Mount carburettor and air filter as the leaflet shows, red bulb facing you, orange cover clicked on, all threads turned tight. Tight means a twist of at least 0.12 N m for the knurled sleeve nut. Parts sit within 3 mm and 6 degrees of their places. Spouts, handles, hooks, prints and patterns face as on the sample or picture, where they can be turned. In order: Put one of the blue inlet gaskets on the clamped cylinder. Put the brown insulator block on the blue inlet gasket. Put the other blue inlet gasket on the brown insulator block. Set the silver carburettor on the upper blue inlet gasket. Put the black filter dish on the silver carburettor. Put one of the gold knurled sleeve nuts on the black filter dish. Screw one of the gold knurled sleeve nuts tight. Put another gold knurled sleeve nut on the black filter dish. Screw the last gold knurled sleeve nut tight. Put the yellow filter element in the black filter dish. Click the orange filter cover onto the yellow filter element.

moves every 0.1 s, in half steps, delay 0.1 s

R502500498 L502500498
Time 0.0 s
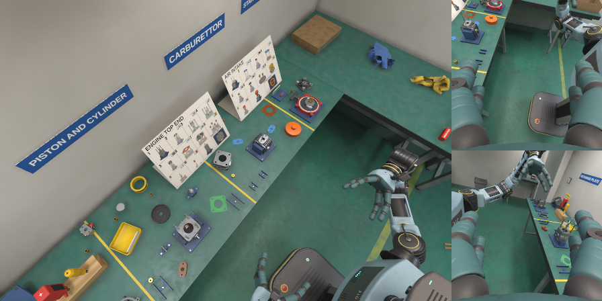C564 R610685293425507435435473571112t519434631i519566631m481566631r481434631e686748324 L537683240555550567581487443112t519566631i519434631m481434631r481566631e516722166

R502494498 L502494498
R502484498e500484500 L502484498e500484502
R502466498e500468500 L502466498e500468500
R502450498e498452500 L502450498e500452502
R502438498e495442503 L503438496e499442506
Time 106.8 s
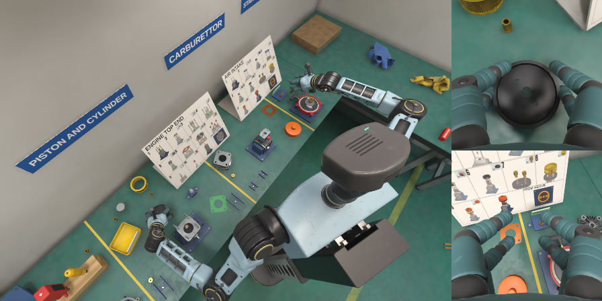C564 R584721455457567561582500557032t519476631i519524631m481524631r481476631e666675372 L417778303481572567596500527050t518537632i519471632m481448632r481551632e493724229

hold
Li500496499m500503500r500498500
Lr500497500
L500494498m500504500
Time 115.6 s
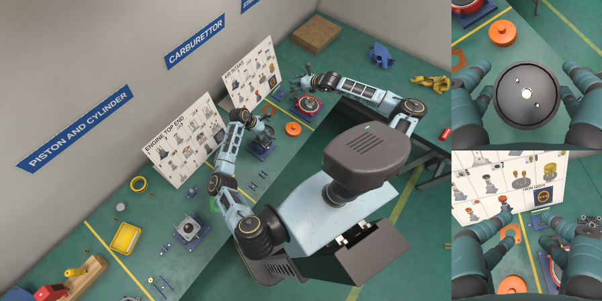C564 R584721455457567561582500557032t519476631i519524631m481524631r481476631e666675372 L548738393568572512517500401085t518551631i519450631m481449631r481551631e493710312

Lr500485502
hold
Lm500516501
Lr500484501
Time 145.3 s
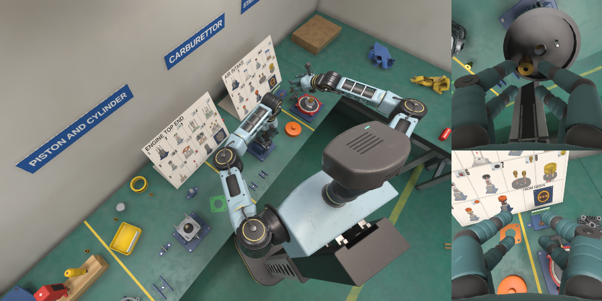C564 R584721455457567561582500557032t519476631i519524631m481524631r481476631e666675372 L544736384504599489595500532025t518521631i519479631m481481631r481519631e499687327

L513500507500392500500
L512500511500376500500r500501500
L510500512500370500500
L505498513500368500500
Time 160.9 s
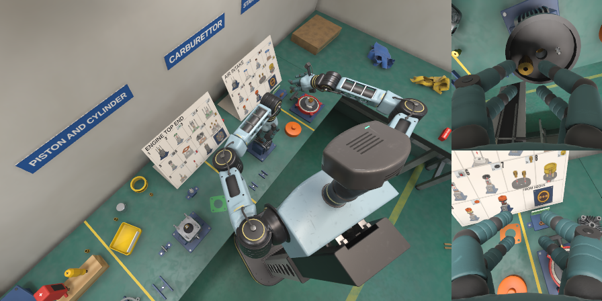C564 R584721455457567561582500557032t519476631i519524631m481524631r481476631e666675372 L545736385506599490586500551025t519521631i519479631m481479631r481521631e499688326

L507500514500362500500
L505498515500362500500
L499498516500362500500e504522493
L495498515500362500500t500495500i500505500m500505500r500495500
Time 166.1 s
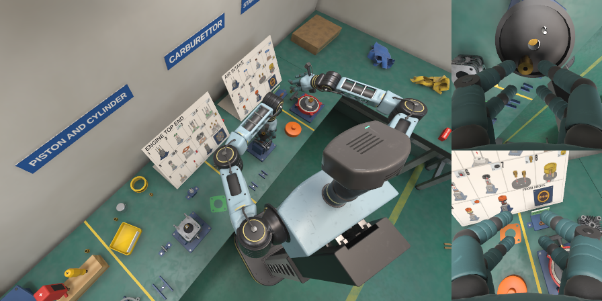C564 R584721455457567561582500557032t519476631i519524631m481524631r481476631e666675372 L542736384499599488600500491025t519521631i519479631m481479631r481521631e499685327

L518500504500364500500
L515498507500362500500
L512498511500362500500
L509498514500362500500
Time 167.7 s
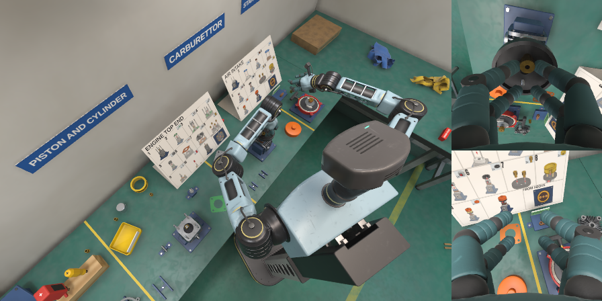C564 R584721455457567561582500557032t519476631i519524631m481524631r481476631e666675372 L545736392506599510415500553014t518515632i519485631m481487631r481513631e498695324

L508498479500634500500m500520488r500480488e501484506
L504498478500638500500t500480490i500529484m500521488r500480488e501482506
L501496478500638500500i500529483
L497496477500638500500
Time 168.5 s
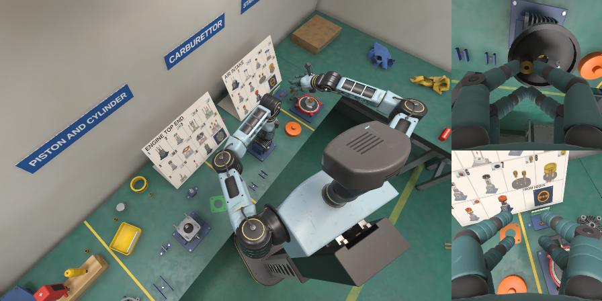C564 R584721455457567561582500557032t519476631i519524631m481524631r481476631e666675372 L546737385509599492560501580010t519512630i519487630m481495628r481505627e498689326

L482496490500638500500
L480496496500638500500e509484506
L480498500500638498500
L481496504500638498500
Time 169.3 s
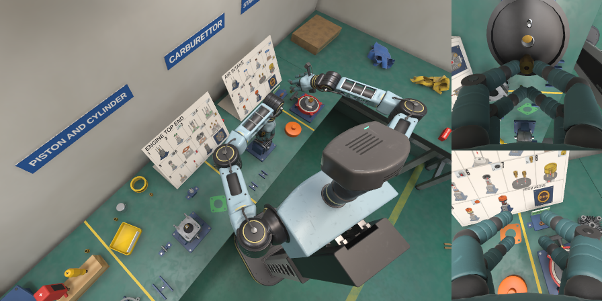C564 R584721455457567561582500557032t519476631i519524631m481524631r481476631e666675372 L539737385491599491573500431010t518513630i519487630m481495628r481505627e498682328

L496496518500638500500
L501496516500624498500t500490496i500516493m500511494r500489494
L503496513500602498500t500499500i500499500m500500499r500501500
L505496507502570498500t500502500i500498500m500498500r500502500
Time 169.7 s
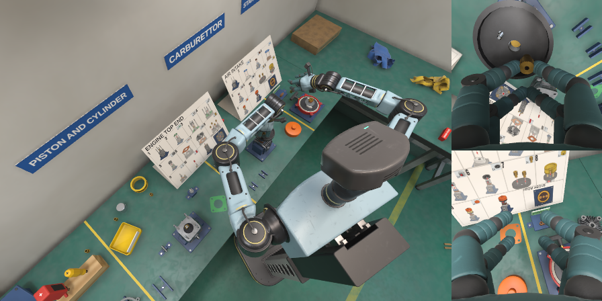C564 R584721455457567561582500557032t519476631i519524631m481524631r481476631e666675372 L537737388487599499500499400010t518513630i519487630m481495628r481506628e497679328

L504498503502538500500t500503499i500496500m500496500r500504500
L500498500t500506499i500494500m500491501r500508501
L498498498500504500500t500506500m500489502r500510502
Lt500504501m500490503r500509503
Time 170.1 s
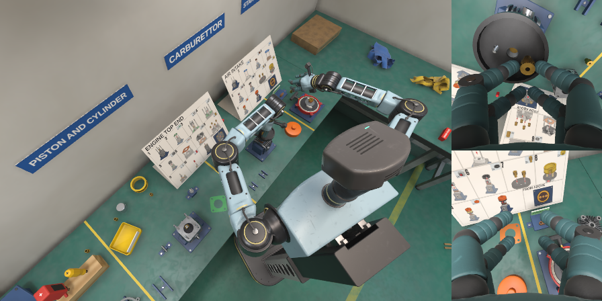C564 R584721455457567561582500557032t519476631i519524631m481524631r481476631e666675372 L538736390488599504469500405018t518517630i519483631m481490628r481510628e496678328

Lt500501501m500493502r500507502
L499498496500488500500
L498498491500464500500e506508499
L499500487500432500500e509514498
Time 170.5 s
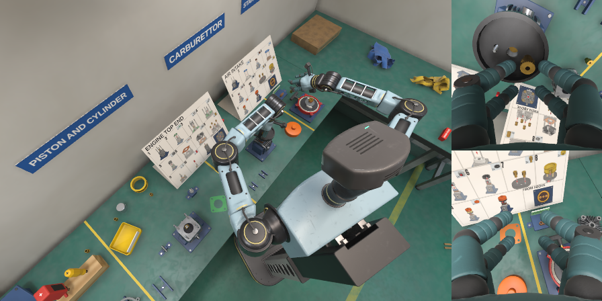C564 R584721455457567561582500557032t519476631i519524631m481524631r481476631e666675372 L538736390488599504470500405026t518521631i519479631m481481631r481519631e496678328

L500500482500400500500m500499500
L502500480500378500500
L506498479500368500500
L508500479502364500500
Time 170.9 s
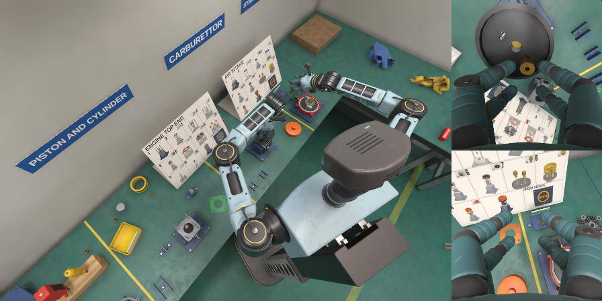C564 R584721455457567561582500557032t519476631i519524631m481524631r481476631e666675372 L538736387488599497522500402025t518521631i519479631m481480631r481520631e498680328

L512498482500362500500
L513498484500362500500
L517498487500362500500e509524498
L518500492500364500500
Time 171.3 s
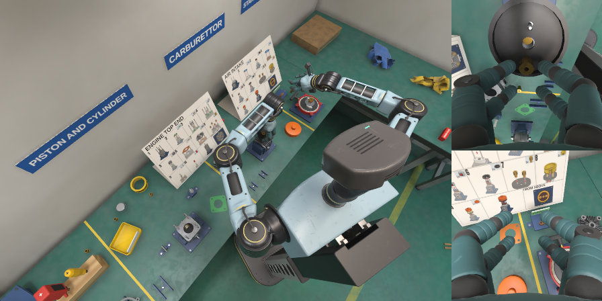C564 R584721455457567561582500557032t519476631i519524631m481524631r481476631e666675372 L540736385494599489587500451025t518521631i519479631m481479631r481520631e499683328

L519500496500364500500
L518500502500364500500
L518500504500362500500
L515498507500362500500
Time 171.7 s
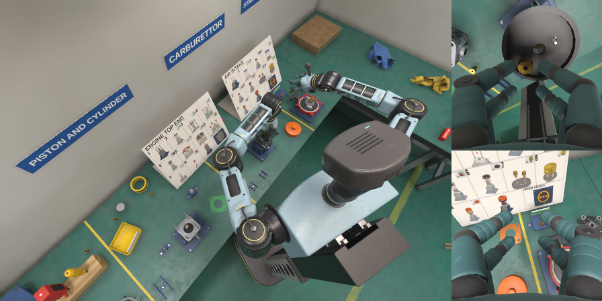C564 R584721455457567561582500557032t519476631i519524631m481524631r481476631e666675372 L544736384504599488595500531025t518521631i519479631m481479631r481520631e499687327

L512498511500362500500
L507498514500362500500e501520494
L505498515500362500500e504524493
L501500515500364500500
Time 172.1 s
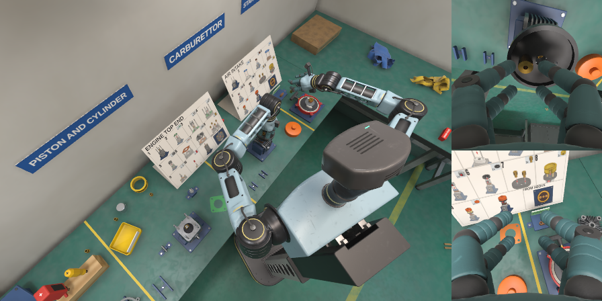C564 R584721455457567561582500557032t519476631i519524631m481524631r481476631e666675372 L546736387511599495540500592025t518521631i519479631m481479631r481520631e498690326

L497500516500364500500
L493498515500364500500t500495500i500509500m500504500r500496500
L491498514500362500500
L490498510500374500500t500495500i500504500m500504500r500496500
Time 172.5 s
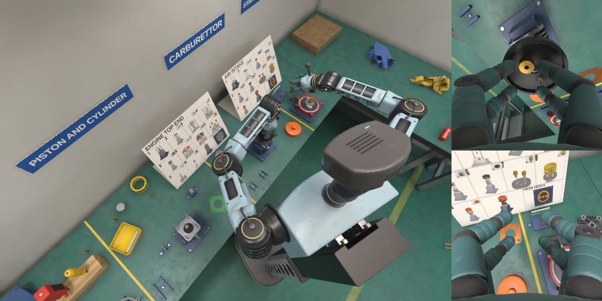C564 R584721455457567561582500557032t519476631i519524631m481524631r481476631e666675372 L546736390511599505459500591023t518520631i519481631m481480631r481520631e498694324

L489498506500398500500t500495500m500504500r500496500
L493500503t500498500i500499500m500504500r500496500
L498500498502496500500t500500499m500504500r500496500
L506500491502550500500t500492497i500510496m500509497r500492497
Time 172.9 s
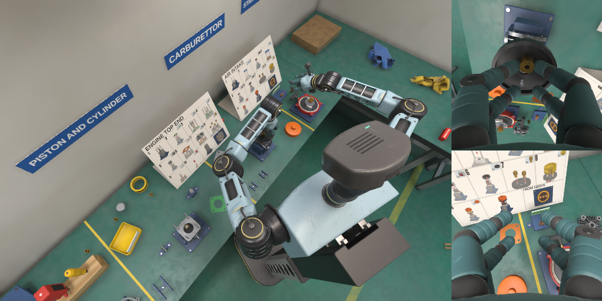C564 R584721455457567561582500557032t519476631i519524631m481524631r481476631e666675372 L544736392506599510413500549015t518515632i519484631m481485631r481515631e499695324

L509498486500592500500t500479490i500530484m500527485r500473485
L510498482500618500500t500468481i500543468m500539469r500461469e501492504
L508498479500628500500t500467478i500545463m500536468r500464468e501488506
L503496476500632500500t501467478i500545462e501484506
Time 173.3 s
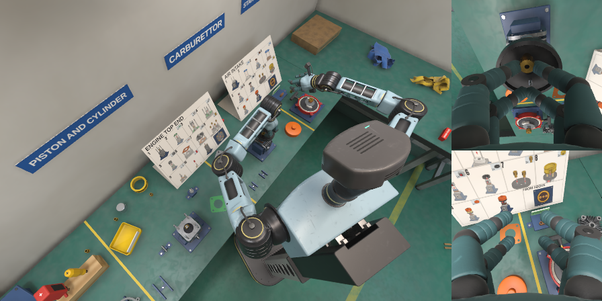C564 R584722455457567561582500557032t519476631i519524631m481524631r481476631e666675372 L546737391510599507442500581009t518512630i519487630m481495627r481505627e498694324

L497496475500634500500t501468479i500544462e502480509
L493496476500634500500
L488496479500634500500
L485496483500632500500
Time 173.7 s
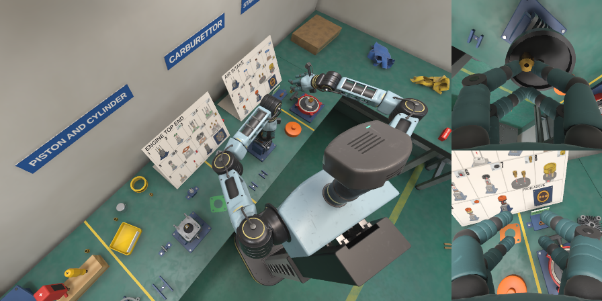C564 R585721455457567561582500557032t519476631i519524631m481524631r481476631e666675372 L548737387512599498518500598007t519511629i519488630m481495627r481505627e498691325

L481496484500632500500
L480496490502620500500
L483496494502600500500
L486496499502570500500
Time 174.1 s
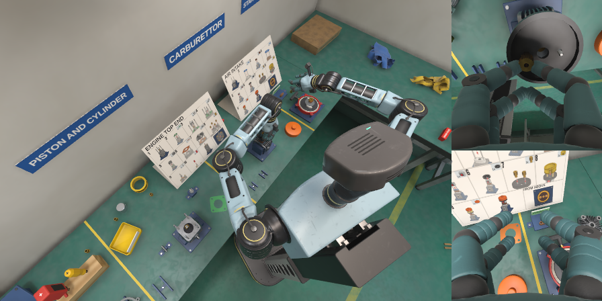C564 R584721455457567561582500557032t519476631i519524631m481524631r481476631e666675372 L545737384507599489582500557007t519511629i519488630m481495627r481505627e498688326

hold
hold
L497496504502504500500
hold
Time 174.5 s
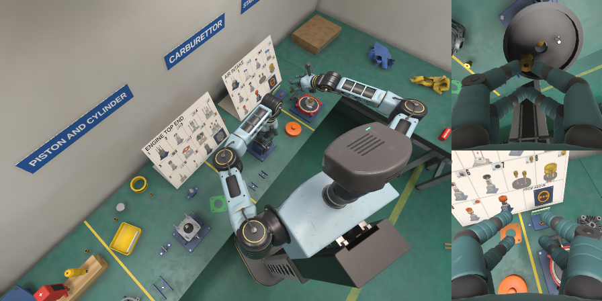C564 R584721455457567561582500557032t519476631i519524631m481524631r481476631e666675372 L544737383504599488595500530007t519511629i519488630m481495627r481505627e498686327

hold
L498500500500500500500
hold
hold
hold
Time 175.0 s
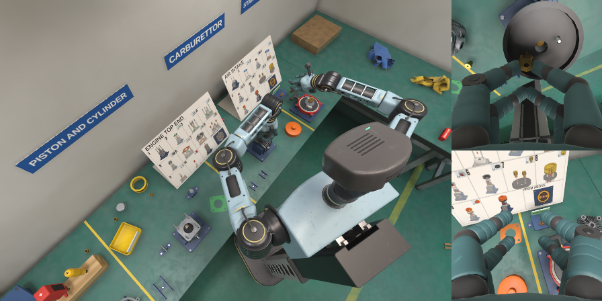C564 R584721455457567561582500557032t519476631i519524631m481524631r481476631e666675372 L544737383504599487596500529007t519511629i519488630m481495627r481505627e498686327

L498500498
hold
Lm500534469r500466469
Lm500533469r500467469
L498500498t499470480i500544461
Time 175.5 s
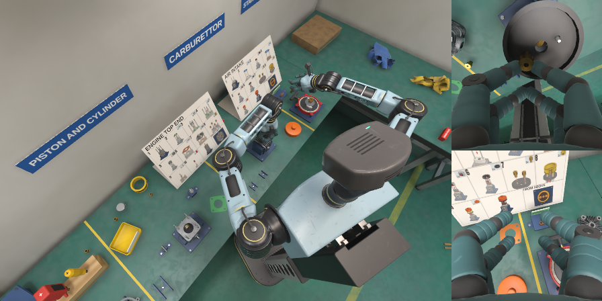C564 R584721455457567561582500557032t519476631i519524631m481524631r481476631e666675372 L544737383504599488596500529006t519511629i519488630m481495627r481505627e498686327

Lm500532469r500468469
Lm500531469r500469469
hold
Lt500475485i500538471m500525477r500475477
Lt500490496i500517492m500507494r500493494
Lt500501500i500499500m500493501r500507501
Lt500503500i500497500m500491502r500510502
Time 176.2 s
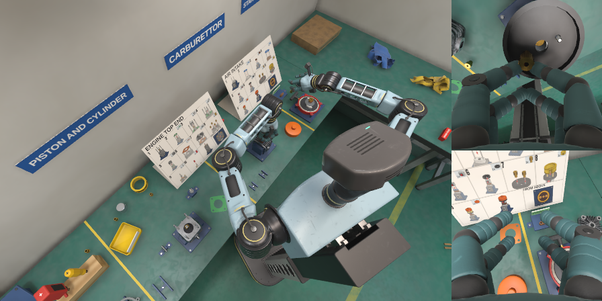C564 R584721455457567561582500557032t519476631i519524631m481524631r481476631e666675372 L544737382504599488596500529006t518510629i519488630m481495625r481505625e498687327

Lt500504500i500496500m500490502r500510502
Lt501507500i500494500m500489503r500511503
Lt501508502i500493501m500490504r500510504
Lt501505502i500496501
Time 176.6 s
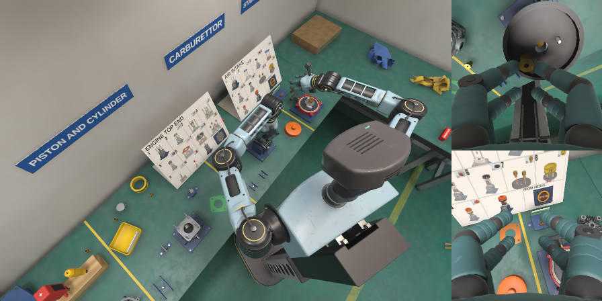C564 R584721455457567561582500557032t519476631i519524631m481524631r481476631e666675372 L544737383504599488596500529017t518516629i519483630m481485627r481515627e498687327

Lt500502501r500504503
Lm500498501
Lm500499501
hold
Lm500500501
Lr500499500
Lm500501500
hold
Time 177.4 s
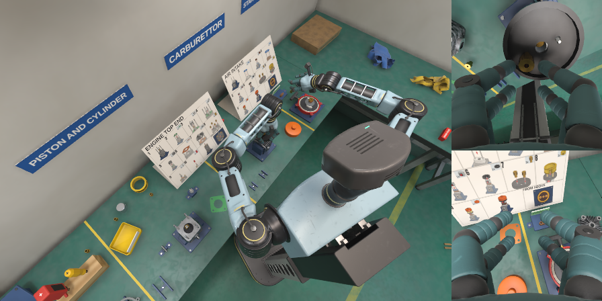C564 R584721455457567561582500557032t519476631i519524631m481524631r481476631e666675372 L544737383504599488596500529026t519521631i519479631m481477631r481523631e498687327

Lm500501500r500499500
Lm500501500
L500498498500498500500
L502496500502486500500
L503494507502468500500
L505496507500442500500
L507498508500422500500
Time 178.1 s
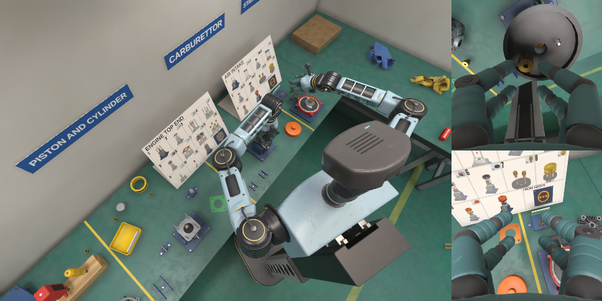C564 R584721455457567561582500557032t519476631i519524631m481524631r481476631e666675372 L544737384504599489593500536026t519521631i519479631m481479631r481521631e498686327

L507498504500422500500
L505498503500434500500
L504498501500460500500
L502500498500480500500
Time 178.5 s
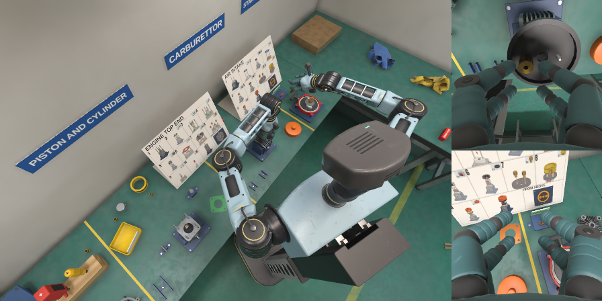C564 R584721455457567561582500557032t519476631i519524631m481524631r481476631e666675372 L546736385509599491569500573026t519521631i519479631m481479631r481521631e498688326

hold
hold
hold
Lt500496500i500505500m500505500r500495500
Lt500495500
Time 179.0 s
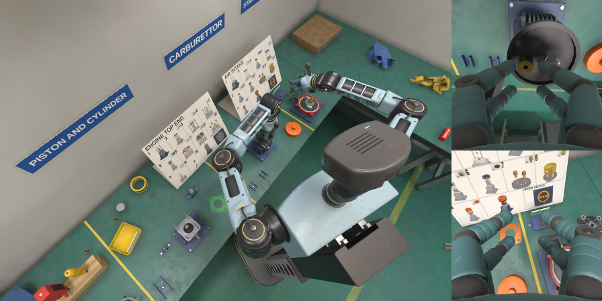C564 R584721455457567561582500557032t519476631i519524631m481524631r481476631e666675372 L546736386510599492562500579026t519521631i519479631m481479631r481521631e498688326

Lt500495500i500505500m500505500r500495500
Lt500495500i500505500m500505500r500495500
Lt500495500i500501500m500505500r500495500
Lt500495500m500505500r500495500
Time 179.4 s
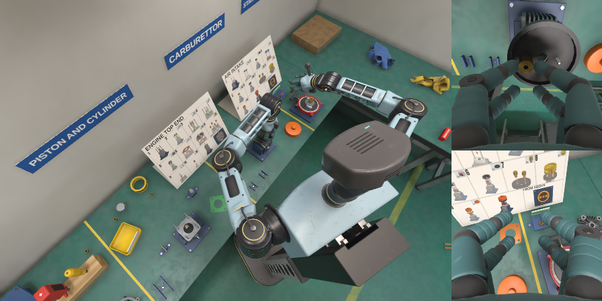C564 R584721455457567561582500557032t519476631i519524631m481524631r481476631e666675372 L546736385510599492562500578015t519515631i519484631m481484631r481516631e498688326

Lt500501500m500505500r500495500
Lt500501500m500505500r500495500
Lm500505500r500495500
Lm500505500r500495500
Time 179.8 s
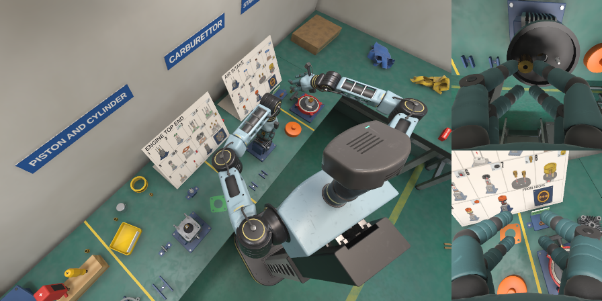C564 R584721455457567561582500557032t519476631i519524631m481524631r481476631e666675372 L546736386509599492562500578015t519514631i519483632m481490631r481510631e498688326

Lt500495498i500508497m500506497r500494497
Lt500481491i500528486m500525485r500475485
Lt500470481i500543469m500538467r500462467
Lt500467477i500546461m500542459r500458459
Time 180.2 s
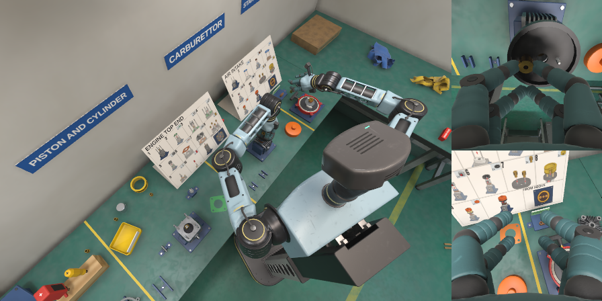C564 R584721455457567561582500557032t519476631i519524631m481524631r481476631e666675372 L546736385510599492562500578011t518512631i519485631m481494630r481505630e498688326

Lt500468478m500541460r500459460
Lt500469479i500546461
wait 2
L497496495502508500500
L497496493502516500500
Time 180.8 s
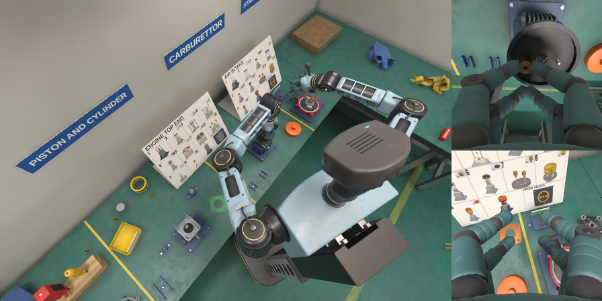C564 R584721455457567561582500557032t519476631i519524631m481524631r481476631e666675372 L546737386510599492562501578009t518511630i519486631m481495630r481504629e498688326

L497496493502520500500
L497496493500520500500
L497496495500514500500
hold
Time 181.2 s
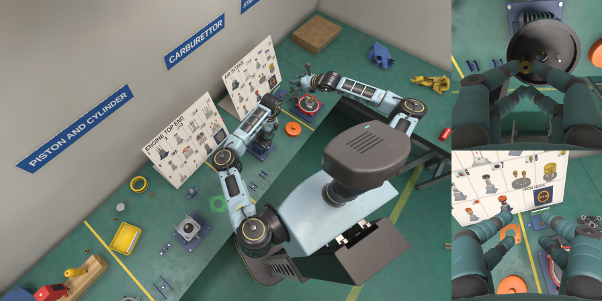C564 R584721455457567561582500557032t519476631i519524631m481524631r481476631e666675372 L546737385508599491570500571009t518511630i519486631m481495630r481504629e498688326

hold
hold
L497496495502508500500
L497496495502516500500
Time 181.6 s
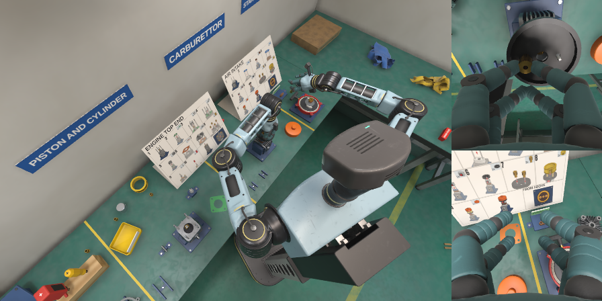C564 R584721455457567561582500557032t519476631i519524631m481524631r481476631e666675372 L546737385508599491572501569009t519511630i519486631m481495630r481504629e498687326

L495496495500522500500
L495496495500522500500
L497496495500516500500
hold
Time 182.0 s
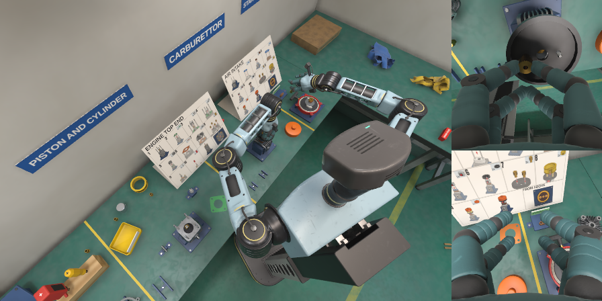C564 R584721455457567561582500557032t519476631i519524631m481524631r481476631e666675372 L545737385507599489580501560009t519511630i519486631m481495630r481504629e498687327

hold
hold
L497496495502508500500
L497496495502516498500
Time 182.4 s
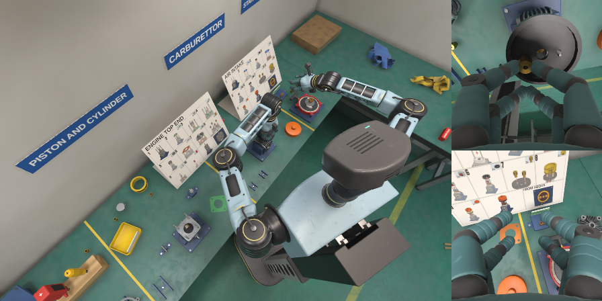C564 R584721455457567561582500557032t519476631i519524631m481524631r481476631e666675372 L545737385507599489581501558009t519511630i519486631m481495630r481504629e498687327

L495496495502522498500
L495496495500522500500
L496496497500516500500
L496496497
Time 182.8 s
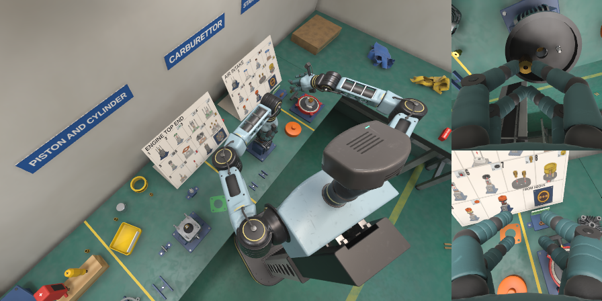C564 R584721455457567561582500557032t519476631i519524631m481524631r481476631e666675372 L545737384506599489588500548008t519511630i519486631m481495630r481504629e498686327

hold
hold
L496498497502514500500
L495498495502526500500
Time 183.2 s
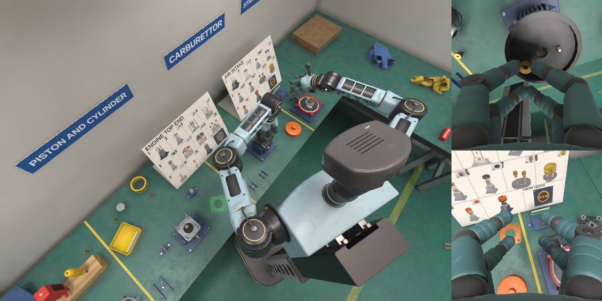C564 R584721455457567561582500557032t519476631i519524631m481524631r481476631e666675372 L545737384506599488589500546008t519511630i519486631m481495630r481504629e498686327

L493496494502536500500
L493496496500538500500t500470480i500546460
L495496497500528500500
hold
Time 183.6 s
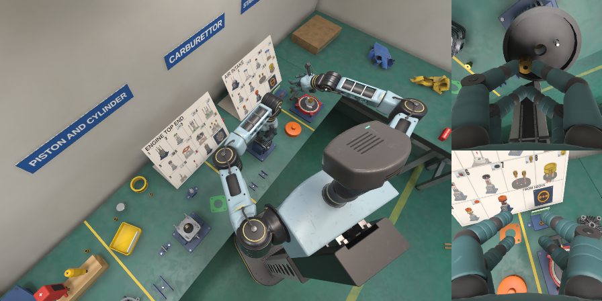C564 R584721455457567561582500557032t519476631i519524631m481524631r481476631e666675372 L544737384503599488596500527008t519511630i519486631m481495630r481504629e498685327

hold
hold
L496496499502514500500
L494496499502528500500
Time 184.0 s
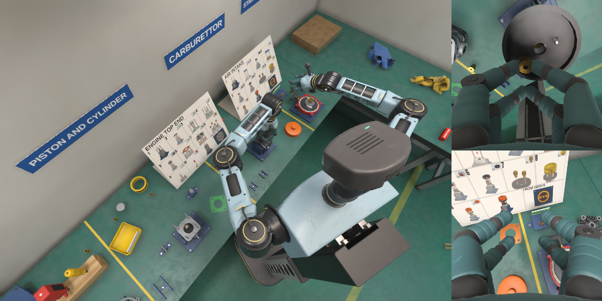C564 R584721455457567561582500557032t519476631i519524631m481524631r481476631e666675372 L544737384503599487597500524008t520511630i519486631m481495630r481504629e499685327

L492496498502536500500
L492496498500538500500
L494496499500528500500
hold
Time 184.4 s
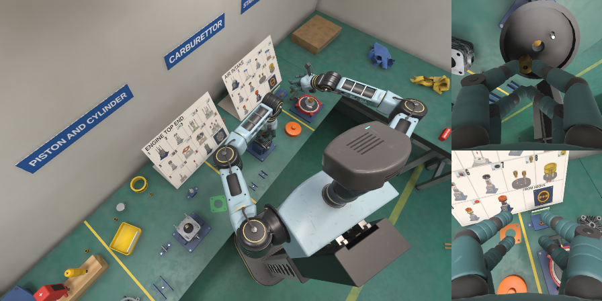C564 R584721455457567561582500557032t519476631i519524631m481524631r481476631e666675372 L543737383500599487600500503008t520511630i519486631m481495630r481504629e499684327

hold
hold
L498498500502500498500
hold
hold
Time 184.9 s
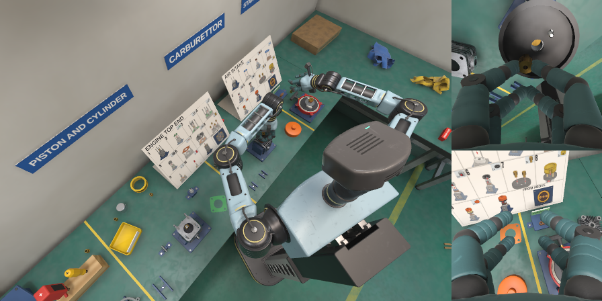C564 R584721455457567561582500557032t519476631i519524631m481524631r481476631e666675372 L542737383499599487600501499008t520511630i519486631m481495630r481504629e499684327

L496496499500514500500
L494496499500528500500i501546459
L494496501502538500500
L494496501502538500500
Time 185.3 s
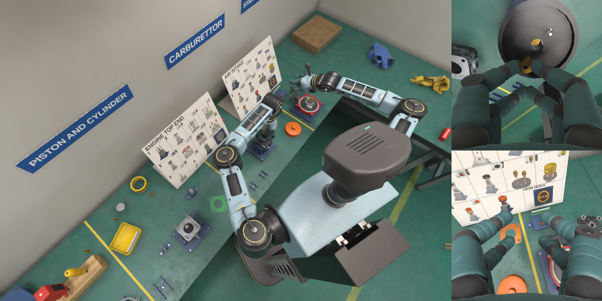C564 R584721455457567561582500557032t519476631i519524631m481524631r481476631e666675372 L542737383499599487600500493008t520511630i519486630m481495630r481504629e499684327

L494496501502526500500
hold
hold
Lt498470481i501546459
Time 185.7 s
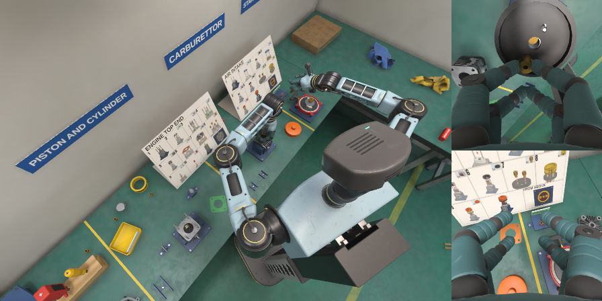C564 R584721455457567561582500557032t519476631i519524631m481524631r481476631e666675372 L541737383497599488597500476008t520511630i519486630m481495630r481504629e499683328

Li501546459
L498500498500500500500i502546459
Li502546458
Li502546459
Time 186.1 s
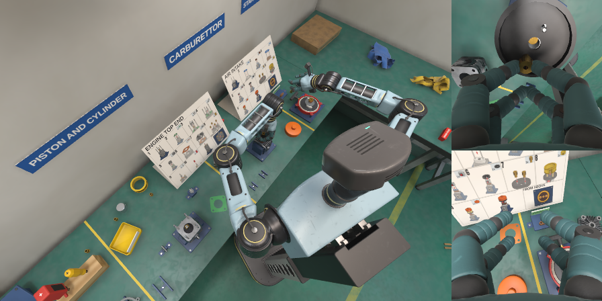C564 R584721455457567561582500557032t519476631i519524631m481524631r481476631e666675372 L541737384496599488597500476008t519511630i519486630m481495630r481504629e499683328

L498498498i502546459
Li502546459
Li502546458
Lm500540460r500460460
Lm500539460r500461460
Lt499471482i500545461m500537463r500463463
Lt499485493i500526486m500520486r500480486
Lt500501500i500499500m500496500r500504500
Lt500502500i500498500m500494501r500507501
Lt500504500i500496500m500492501r500508501
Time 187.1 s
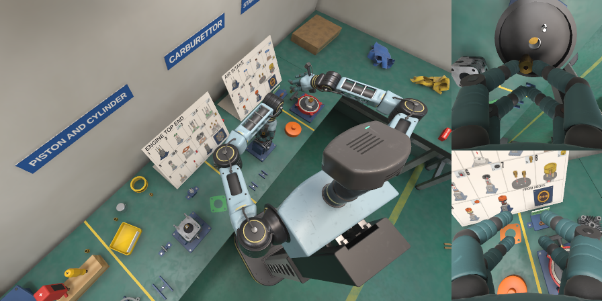C564 R584721455457567561582500557032t519476631i519524631m481524631r481476631e666675372 L541737384496599488597501476012t519513630i519485631m481493629r481507629e498683328

L499500496t500508500i500492500m500486501r500514501
Lt500510501i500492500m500487501r500512501
Lt500504501i500497500r500509501
Li500501500
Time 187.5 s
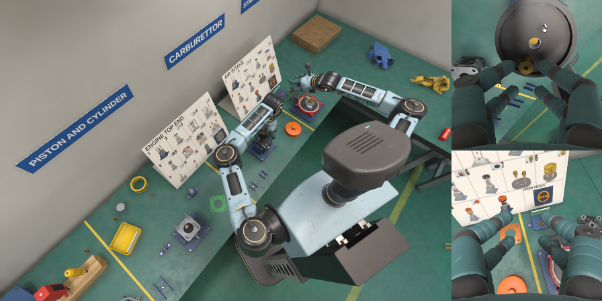C564 R584721455457567561582500557032t519476631i519524631m481524631r481476631e666675372 L541737384496599488597501476028t519522631i519477631m481480631r481520630e498683328

Li500502500m500499500
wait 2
R476486497t500501500r500501500 L498474498r500499500
R450472494 L495448497502500498500t499500500
R419460485498502500500 L478434487506496499500m500501500
